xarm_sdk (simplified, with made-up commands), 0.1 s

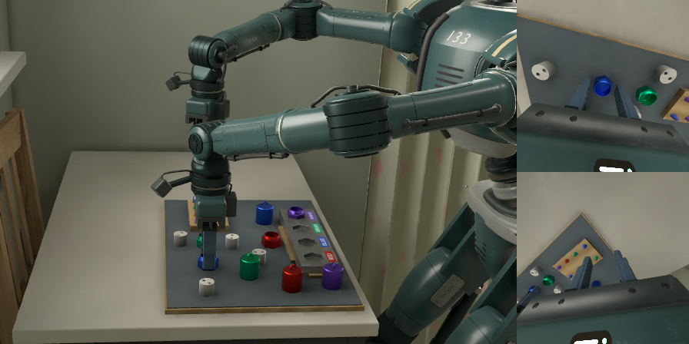R 518 -226 119, -1 0 -100, -43 -90 0, 40. L 531 86 33, 0 0 -100, -1 -100 0, 45. Base. Camera 625 1305 622, -13 -93 -33, -99 12 5
right.set_servo_cartesian([518.2, -225.8, 118.7, 179.8, 0.3, -25.7])
right.set_gripper_position(312)
left.set_servo_cartesian([531.0, 86.4, 33.3, -179.9, 0.0, -0.4])
left.set_gripper_position(345)
base.move(0.0, 0.0, 0.0)

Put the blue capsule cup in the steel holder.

right.set_servo_cartesian([518.3, -225.6, 118.9, 179.8, 0.3, -25.7])
left.set_servo_cartesian([531.0, 86.5, 33.3, -179.9, 0.0, -0.4])
left.set_gripper_position(190)
base.move(-0.3, 0.0, 0.0)
